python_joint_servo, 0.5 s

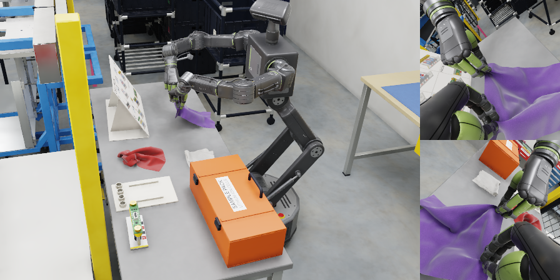R joints 79 36 -74 90 100 -68 -34, 497 -65 126, 1 0 -100, 10 100 0, 0, tips 17 48 121, 23 55 125, 6 54 124, -10 43 56, -22 42 51. L joints 100 39 -104 94 116 -49 -33, 495 77 130, 0 -1 -100, -22 98 -1, 0, tips 15 -45 123, 23 -56 125, 6 -55 124, -10 -43 56, -22 -42 51. Torso joints 417. Base. Camera 888 2026 1257, -23 -80 -55, -97 25 3
right.servo_j([1.371, 0.620, -1.285, 1.573, 1.748, -1.187, -0.601])
right.gripper.move(0.000)
right.move_thumb(0.017, 0.048, 0.121)
right.move_index(0.023, 0.055, 0.125)
right.move_middle(0.006, 0.054, 0.124)
right.move_ring(-0.010, 0.043, 0.056)
right.move_little(-0.022, 0.042, 0.051)
left.servo_j([1.739, 0.686, -1.809, 1.642, 2.031, -0.849, -0.569])
left.gripper.move(0.000)
left.move_thumb(0.015, -0.045, 0.123)
left.move_index(0.023, -0.056, 0.125)
left.move_middle(0.006, -0.055, 0.124)
left.move_ring(-0.010, -0.043, 0.056)
left.move_little(-0.022, -0.042, 0.051)
torso.move(0.417)
base.move(0.000, 0.000, 0.000)

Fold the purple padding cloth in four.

right.servo_j([1.340, 0.558, -1.284, 1.421, 1.749, -1.186, -0.709])
right.move_thumb(0.017, 0.060, 0.115)
right.move_index(0.021, 0.045, 0.121)
right.move_middle(0.006, 0.046, 0.120)
right.move_ring(-0.011, 0.044, 0.055)
right.move_little(-0.021, 0.041, 0.051)
left.servo_j([1.659, 0.628, -1.781, 1.494, 2.051, -0.866, -0.673])
left.move_thumb(0.018, -0.061, 0.115)
left.move_index(0.022, -0.047, 0.121)
left.move_middle(0.006, -0.046, 0.120)
left.move_little(-0.021, -0.041, 0.051)
